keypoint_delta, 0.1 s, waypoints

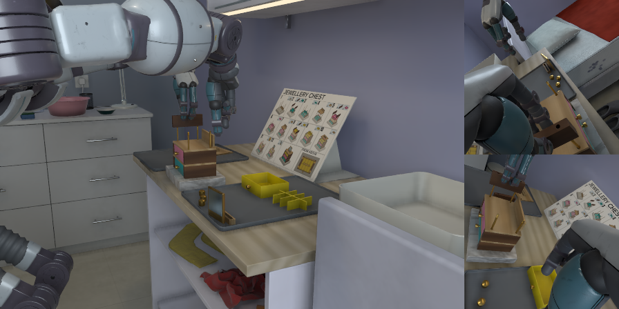R -25 168 1034, 1 100 5, 21 -5 98, 37, tips 21 18 153, 21 98 154, 8 55 92. L -151 184 1344, 2 100 -6, -39 6 92, 8, tips 21 -43 153, 33 -70 155, 9 -72 154. Base. Camera 388, 0 23 97, 100 0 0

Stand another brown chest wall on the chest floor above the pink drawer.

R500500500501501505499501496t500500500i500501500m500500499 L500505501503500492497501507t504477492i497515494m499510496 B501499500
